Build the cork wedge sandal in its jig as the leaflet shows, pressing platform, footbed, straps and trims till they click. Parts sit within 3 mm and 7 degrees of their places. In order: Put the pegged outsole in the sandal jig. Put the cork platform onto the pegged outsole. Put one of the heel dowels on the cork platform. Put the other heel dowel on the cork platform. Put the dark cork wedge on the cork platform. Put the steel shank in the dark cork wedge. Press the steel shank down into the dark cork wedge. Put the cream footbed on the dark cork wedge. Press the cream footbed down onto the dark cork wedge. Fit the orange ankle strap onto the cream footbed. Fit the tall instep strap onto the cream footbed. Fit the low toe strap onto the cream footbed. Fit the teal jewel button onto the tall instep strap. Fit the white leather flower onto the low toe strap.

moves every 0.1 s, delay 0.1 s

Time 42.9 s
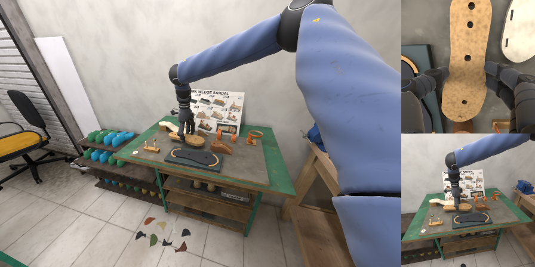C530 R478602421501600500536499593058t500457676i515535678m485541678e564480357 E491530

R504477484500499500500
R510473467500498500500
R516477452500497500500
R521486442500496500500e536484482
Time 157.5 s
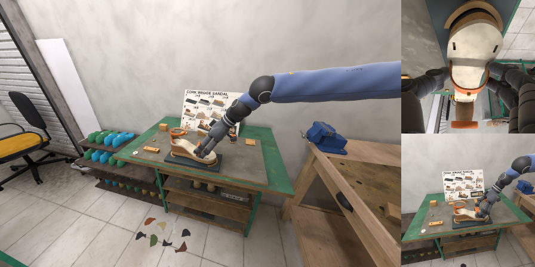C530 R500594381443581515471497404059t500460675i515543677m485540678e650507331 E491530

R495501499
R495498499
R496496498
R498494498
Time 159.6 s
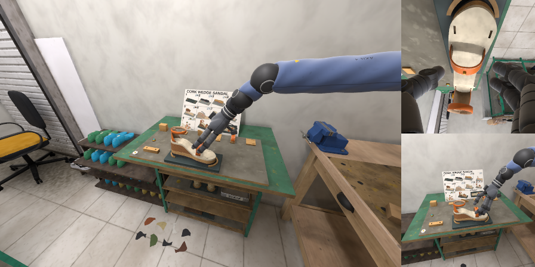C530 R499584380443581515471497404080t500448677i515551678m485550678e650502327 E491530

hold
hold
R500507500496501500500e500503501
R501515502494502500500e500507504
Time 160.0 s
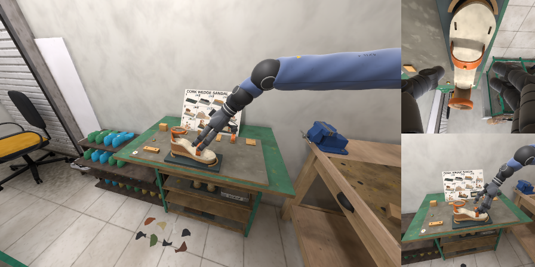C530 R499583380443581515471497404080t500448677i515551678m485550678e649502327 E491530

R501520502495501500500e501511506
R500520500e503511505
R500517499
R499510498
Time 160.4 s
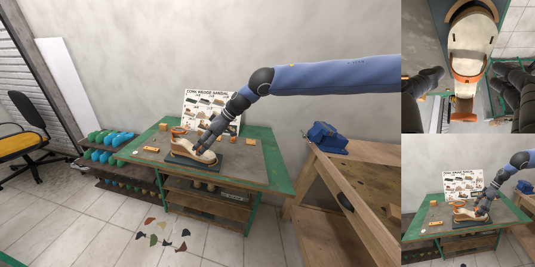C530 R500591381444582510469491405080t500448677i515551678m485550678e649505330 E491530

R499504498
hold
hold
R499499499
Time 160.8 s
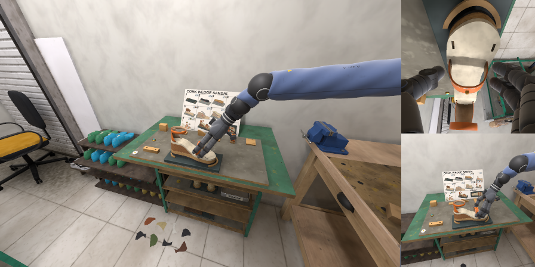C530 R500593381444582510469491405080t500448677i515551678m485550678e649506330 E491530

Rt500504500i500496500m500496500
Rt500505500i500495500m500495500
Rt500505500i500495500m500495500
Rt500505500i500495500m500495500
Rt500505500i500495500m500495500
Rt500505500i500495500m500495500
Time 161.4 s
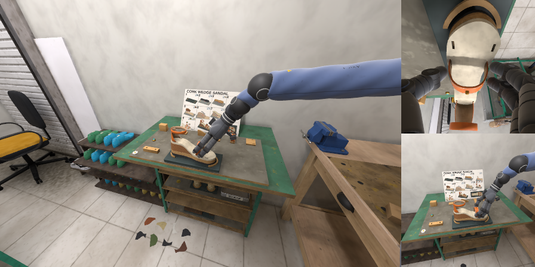C530 R500593381444582510469491405068t500454677i515545678m485545678e649506330 E491530

Rt500505500i500495500m500495500
Rt500500499i500500499m500495500
Rt500499500m500495500
Rt500507499i500495499m500496499
Rt500519496i500485498m500488497
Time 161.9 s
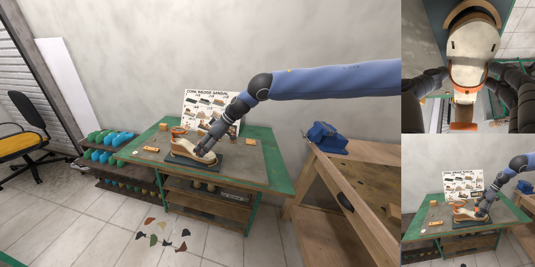C530 R500593381444582510469491405062t500457677i515542678m485539678e649506330 E491530

Rt500530492i500477496m500480495
Rt500532491i500476495m500477494
Rt500532491i500475495m500476494
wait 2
R500498498501501499500
R500496497503501498500
R501496497504500498500
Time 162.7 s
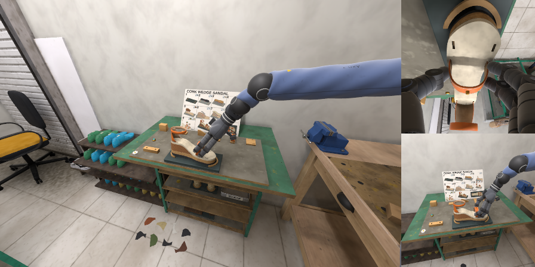C530 R500593381444582512469492405059t500459676i515542678m485539678e648505330 E491530

R501496496505500497500
R501497497504501497500
R500497497504501498500
R500497498502500499500
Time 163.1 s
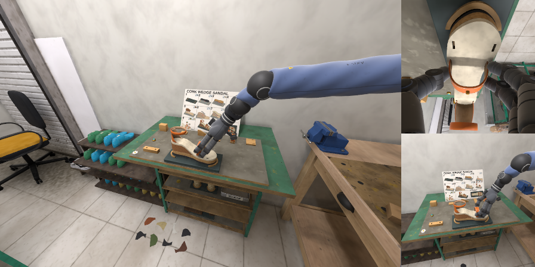C530 R501593380448584517468499405059t500459676i515542678m485539678e648502330 E491530

hold
R500498499
hold
hold
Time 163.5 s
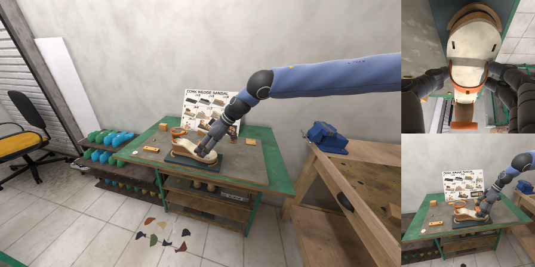C530 R501593380448584518468500405059t500459676i515542678m485539678e647502330 E491530

R499498498500499501500
R498497498500498501500
R498498499500497502500
R498499499500497502500
R499499499500498501500
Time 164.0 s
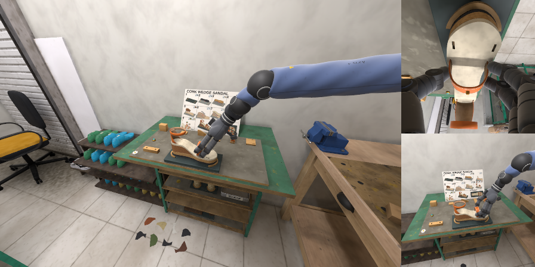C530 R500593380446583516471499404059t500459676i515542678m485539678e648504330 E491530

hold
hold
hold
R499498500500500501500
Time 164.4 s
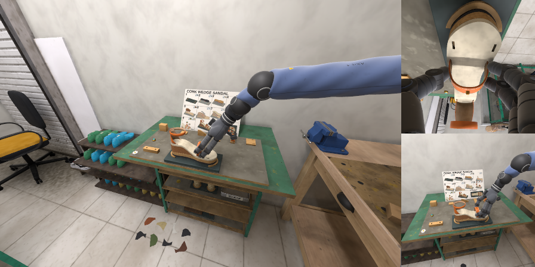C530 R500593380446583515472499404059t500459676i515542678m485539678e648504330 E491530

R498498500
R498499500
R499500499
R499501499
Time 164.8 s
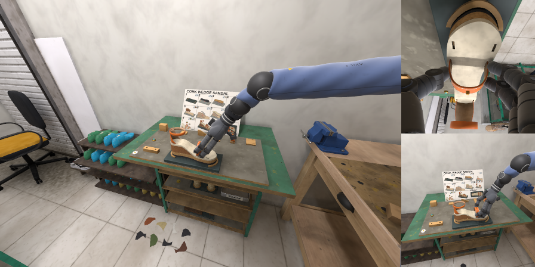C530 R500593380446583515473499404059t500459676i515542678m485539678e648504330 E491530

R499502499
R499501499i500474494
R499500498
hold
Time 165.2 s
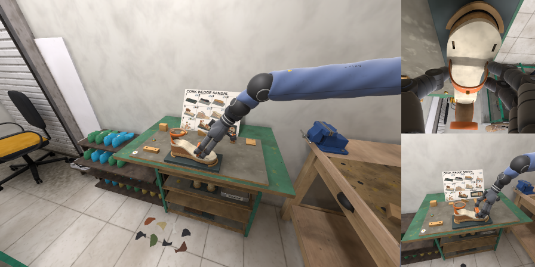C530 R500594380446583515472499404059t500459676i515542678m485539678e648505330 E491530

R498499499
hold
R499499499
Rt500523494i500480496m500482496
R498500499500499500500t500508499i500493499m500494499
Rt500499500i500501500m500501500
R498500499499500500500t500498500i500502500m500502500
Rt500497500i500503500m500503500
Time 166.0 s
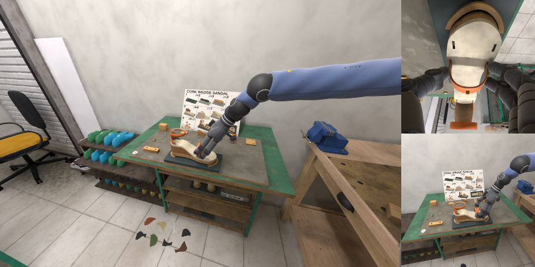C530 R500594380446583514473499404062t500457676i515543678m485540678e648505331 E491530

R499500499t500496500i500504500m500504500
R500498499t500491500i500508500m500510500
R500492499i500506500m500508500e501496496
R499485499t500495500i500503500
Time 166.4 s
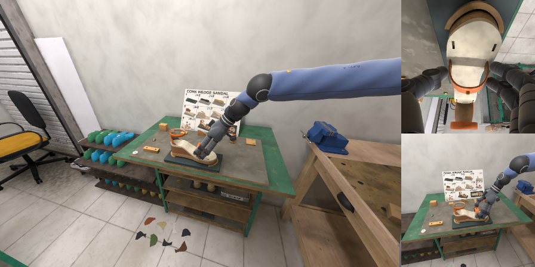C530 R500594380446583514473498404075t500451676i515549678m485547678e648504330 E491530

R499479498
R499477498
R499480499
R499485499
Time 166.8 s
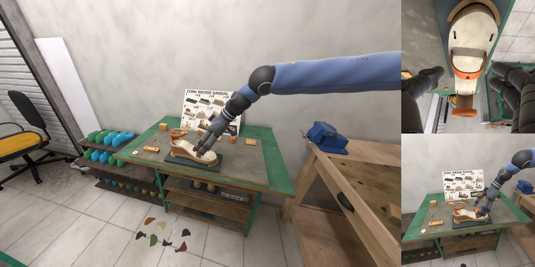C530 R500586380446583514473498404080t500448676i515551678m485550678e648501328 E491530

R499491499
hold
hold
hold
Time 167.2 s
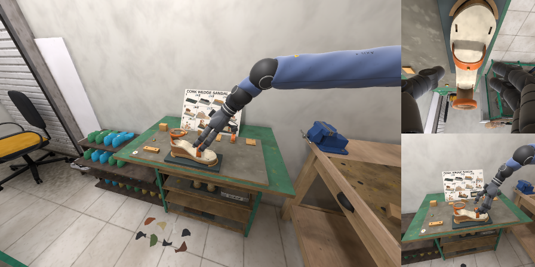C530 R500583380446583514473498404080t500448676i515551678m485550678e648500328 E491530

hold
R503491502504501496500t500503500i500497500m500498500
R508483507507503491500t500506500i500496500m500496500e489475494
R514482513513505484500t500503500i500497500m500498500e478461494
R521486520519507479500t500507500i500495500m500495500e468454496
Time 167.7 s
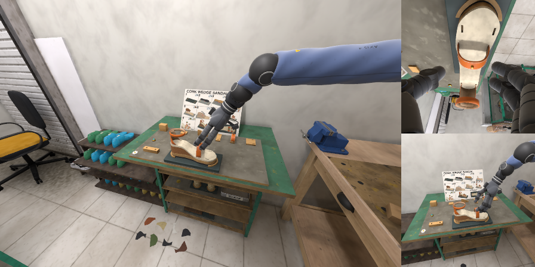C530 R503580383453586521470507405074t500452676i515548678m485548678e643491326 E491530

R528492527523509476500t500499500i500500501m500501500e463455499
R535495533523509476500i500501500m500501500e464462501
R539499537516506483500e484484500
R543502539508504490500e506504498
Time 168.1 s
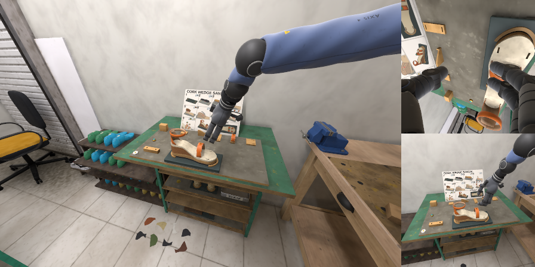C530 R517577396484585550469544416073t500452676i515547678m485547678e632477325 E491530

R545507540502503495500e518518499
R544511540497501497500e523525500
R541515540487499503500e526532502
R539519539476497508500e522534506
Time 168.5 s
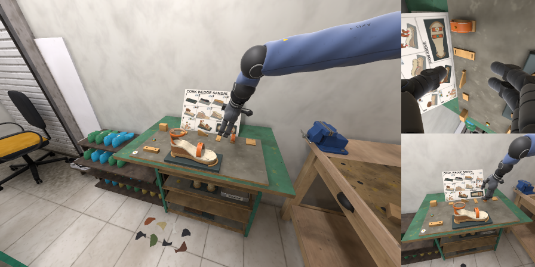C530 R536581414490587549470544415074t500451676i515548678m485548678e641486325 E491530

R536524535472496510500e509531515
R529528529474496510500
R517526518483497506500e496526522
R508521508491499503500e499525517
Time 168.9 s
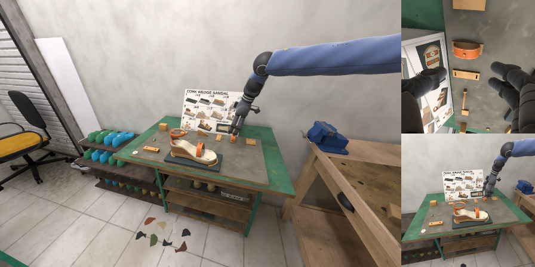C530 R549593427475596512471505404074t500451676i515548678m485548678e642498332 E491530

R501510500e502517509
R500502498e502508503
Re500503502
hold
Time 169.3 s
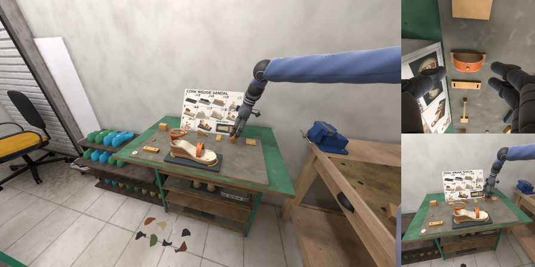C530 R551597428473596508472500404074t500451676i515548678m485548678e642502334 E491530

hold
hold
R499505499
R499511499
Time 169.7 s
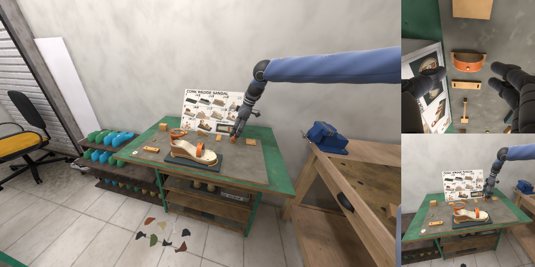C530 R551598428474596508472500404074t500451676i515548678m485548678e642502335 E491530

R500515499
R500515499
R499511499
R499507498
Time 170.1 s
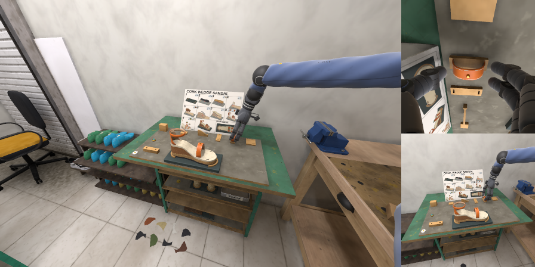C530 R551604428474596508472500404074t500451676i515548678m485548678e643506336 E491530

R499503498
hold
hold
Rt500504500i500496500m500496500
Rt500505500i500495500m500495500
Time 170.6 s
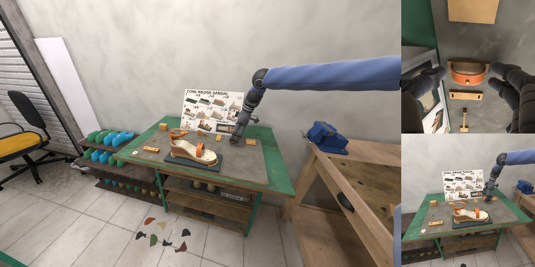C530 R551606428474596508472500404073t500452676i515547678m485547678e643506336 E491530

Rt500505500i500495500m500495500
Rt500505500i500495500m500495500
Rt500505500i500495500m500495500
Rt500505500i500495500m500495500
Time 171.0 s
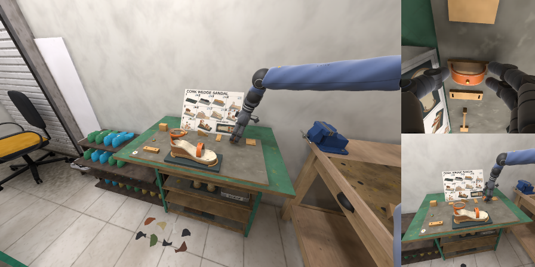C530 R551606428474596508472500404061t500458676i515541678m485541678e643506336 E491530

Rt500505500i500495500m500495500
Rt500505500i500495500m500495500
Rt500499500i500501500m500495500
Rt500505499i500496499m500496499
Rt500517496i500487497m500488497
Rt500529492i500478495m500481495
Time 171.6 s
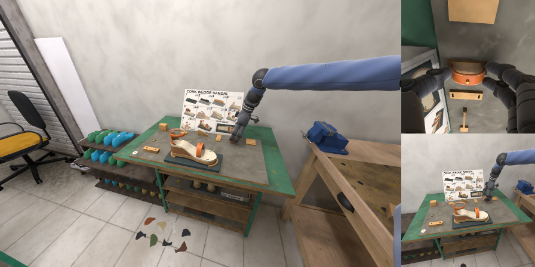C530 R551606428474596508472500404055t500460677i515539678m485536678e643506336 E491530

Rt500531490i500475494m500477494
Rt500531489i500474493m500476493
Ri500473493
Rt500530490
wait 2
R499496499
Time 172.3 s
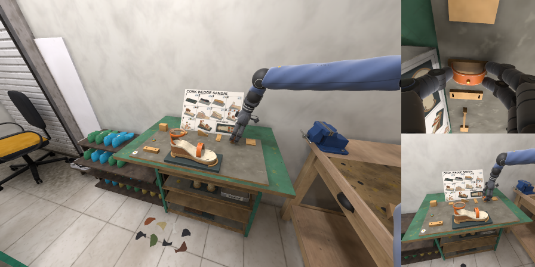C530 R551606428474596508472500404051t500464676i515539678m485536678e643506336 E491530

R499493499
R499489499
R499487498
R499488498
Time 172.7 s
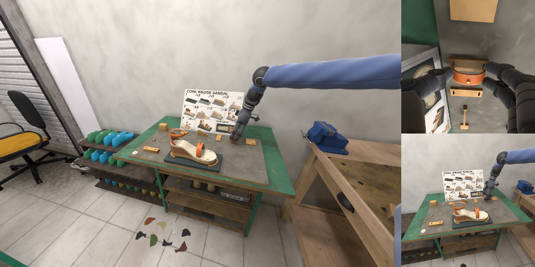C530 R551603428473596508472500404050t500464676i515538678m485536678e643505335 E491530

R499489499
R499490500
R499492499
hold
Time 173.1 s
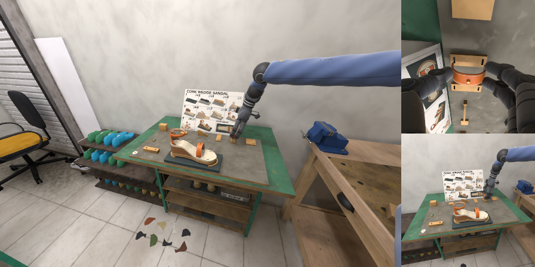C530 R551599428474596508472500404050t500464676i515538678m485536678e643504335 E491530

hold
hold
R496487495e498494498
R492475489e497488495
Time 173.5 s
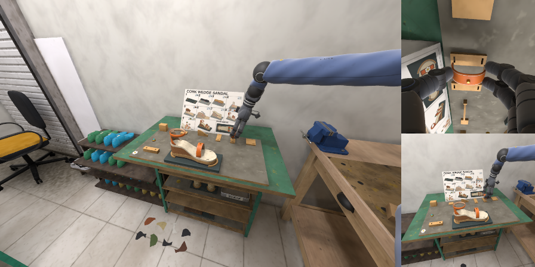C530 R550598427473596508472500404050t500464676i515538678m485536678e642502334 E491530

R481468475e498486493
R471469463e499487493
R463474454499499499500e498488494
R459482450e496490497
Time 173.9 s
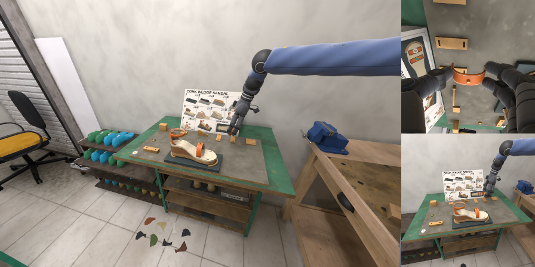C530 R539585413474596508472501404050t500464676i515538678m485536678e642496331 E491530

R458490449e495492499
R458493447e494493501
R458499447499499500500e491494504
R458504448
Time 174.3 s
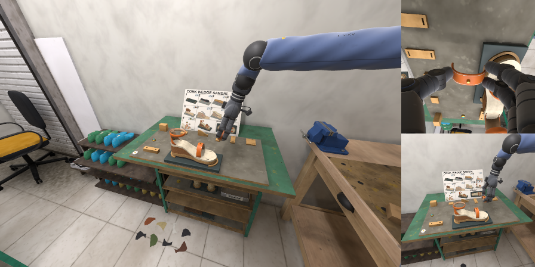C530 R522583392475597508472501404050t500464676i515538678m485536678e639491331 E491530

R463511454498499500500
R470516462
R481520477
R492518490e498507506
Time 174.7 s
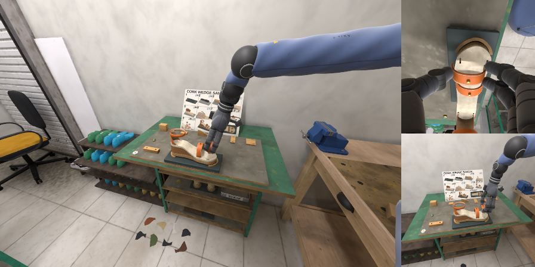C530 R510589377476597507473500404050t500464676i515538678m485536678e634491335 E491530

R498511496e501505502
R498503498500500500500e502504501
hold
hold
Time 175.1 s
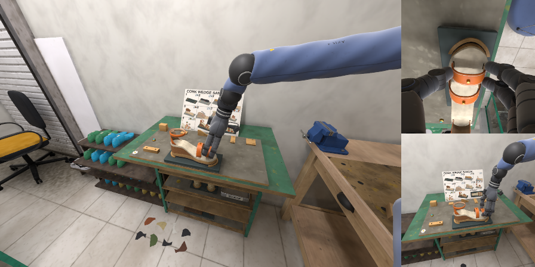C530 R510593376476597507473500404050t500464676i515538678m485536678e633491336 E491530

R499499499
R499501499
R499501499
R499501499
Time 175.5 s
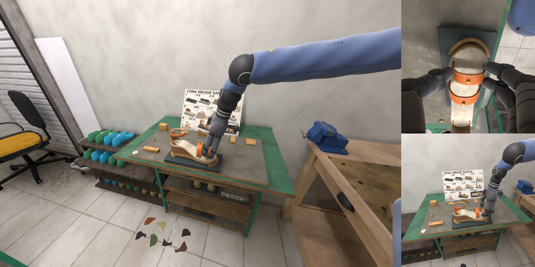C530 R509593376476597506473500404050t500464676i515538678m485536678e633492336 E491530

R499501498
R499501498
R499501499
R499502499
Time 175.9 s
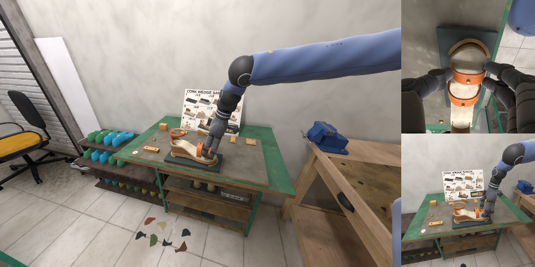C530 R509594376476597507473500404050t500464676i515538678m485536678e633492337 E491530

hold
hold
hold
R499501499
R499503499
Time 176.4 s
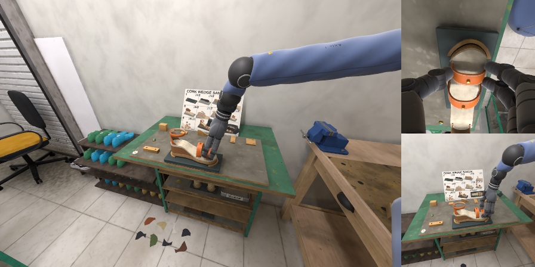C530 R509595376476597506473500404050t500464676i515538678m485536678e633493337 E491530

R499505499
R498507499
R498509499
R498510499
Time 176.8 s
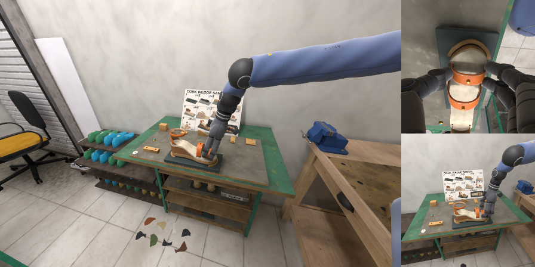C530 R509596376476597507473500404051t500463676i515538678m485536678e633494338 E491530

R498511500
hold
Ri500475494
hold
R497511499
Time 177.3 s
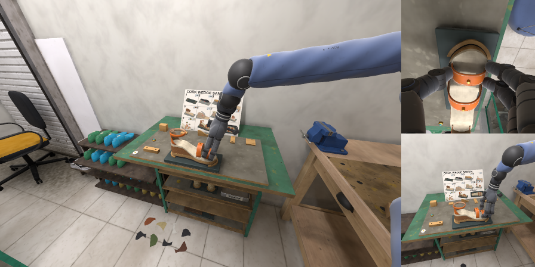C530 R509596377475597506473499404051t500464676i515538678m485536678e633494338 E491530

hold
R497510499
R497507499
R497503499
R497500499
R497498499
R497496499
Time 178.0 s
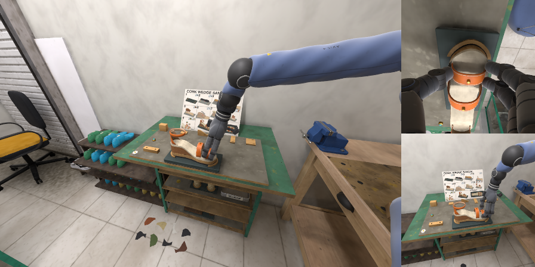C530 R509595376476597506473500404050t500464676i515538678m485536678e633493338 E491530

R497495499
R498495499e502497497
R498497499e503499498
hold
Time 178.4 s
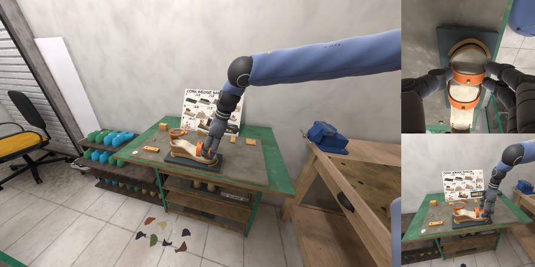C530 R509594376476597506473500404050t500464676i515538678m485536678e633492337 E491530

hold
R498501499
R498504499
hold
